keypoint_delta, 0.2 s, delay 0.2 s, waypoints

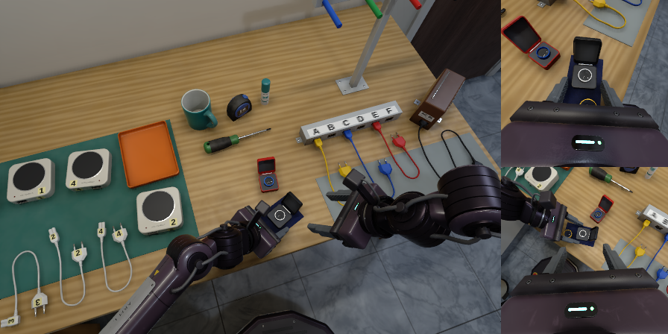R 153 633 195, -46 83 31, 55 0 83, 70. L 63 793 221, 53 72 46, 66 0 -75, 62. Camera 815, 0 91 42, 100 -1 0

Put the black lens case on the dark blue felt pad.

R500500501500500498499501499 L478449480498501503497500502
